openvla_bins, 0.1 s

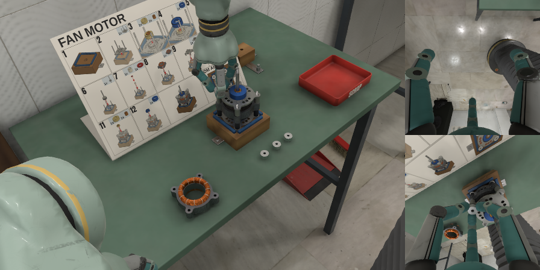R 35 -106 857, 8 69 72, 93 20 -30, 15, tips 0 -15 145, 13 8 146, -14 7 146. L -94 222 414, 8 69 72, 35 -70 63, 142, tips 0 82 147, 71 -41 147, -71 -41 147. Base. Camera 676, -7 -69 -72

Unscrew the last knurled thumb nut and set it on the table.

128 128 128 125 102 101 1 128 129 128 127 127 127 130 127 128 128 128 128 128 128 128 255 128 128 128 128 128 128 128 128 128 128 128 128
